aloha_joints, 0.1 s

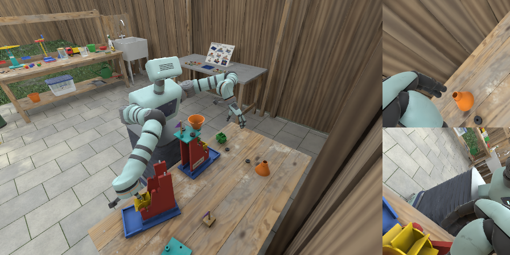R joints 128 27 131 76 -5 132 -96, 472 -434 192, 10 19 -98, -94 34 -3, 49, tips 13 8 105, 18 69 105, 3 69 105. L joints 108 72 -66 115 105 -100 98, 563 160 284, 0 0 -100, -100 3 1, 81, tips 13 9 104, 18 -88 105, 3 -88 105. Torso joints 125. Base. Camera 970 -599 867, -57 57 -59, 72 69 -3
[1.888, 1.248, -1.155, 1.999, 1.832, -1.740, 1.715, 1.00, 0.013, 0.009, 0.104, 0.018, -0.088, 0.105, 0.003, -0.088, 0.105, 2.238, 0.473, 2.291, 1.325, -0.089, 2.299, -1.677, 0.60, 0.013, 0.008, 0.105, 0.018, 0.069, 0.105, 0.003, 0.069, 0.105, 0.125, 0.000, 0.000, 0.000]

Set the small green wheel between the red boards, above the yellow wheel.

[1.815, 1.250, -1.073, 1.888, 1.832, -1.629, 1.389, 0.81, 0.013, 0.001, 0.105, 0.018, -0.076, 0.106, 0.003, -0.076, 0.105, 2.237, 0.473, 2.291, 1.324, -0.089, 2.301, -1.676, 0.60, 0.013, 0.008, 0.105, 0.018, 0.069, 0.105, 0.003, 0.069, 0.105, 0.125, 0.000, 0.000, 0.000]
